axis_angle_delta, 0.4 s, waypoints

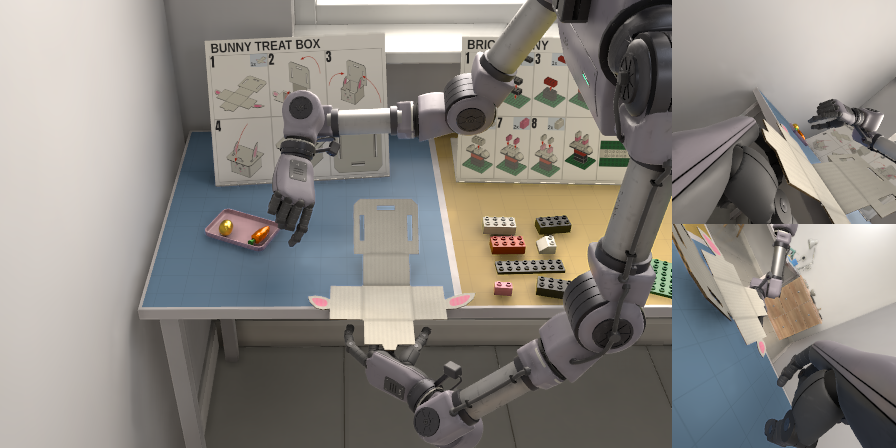R 525 -116 75, 38 20 -90, -26 96 10, 26, tips 15 18 124, 23 75 125, 5 44 74, -11 40 66, -27 38 60. L 341 42 -23, -2 -100 0, -100 2 -7, 79, tips 15 23 119, 20 -31 83, 5 -112 125, -11 -33 67, -26 -32 62. Base. Camera 418 1032 985, 1 -79 -61, -100 0 -1

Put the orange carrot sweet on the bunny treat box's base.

right position: 5.8 -6.6 -0.7; rotation: 0.26 -0.84 0.47 12.4; gripper: 2.5; thumb: 0.0 0.0 0.0; index: 0.0 0.0 0.0; middle: 0.0 0.0 0.0; ring: 0.0 0.0 0.0; little: 0.0 0.0 0.0
left position: 0.0 0.0 0.0; thumb: 0.0 0.0 0.0; index: 0.0 0.0 0.0; middle: 0.0 0.0 0.0; ring: 0.0 0.0 0.0; little: 0.1 0.0 0.0
base: 0.0 0.0 0.0
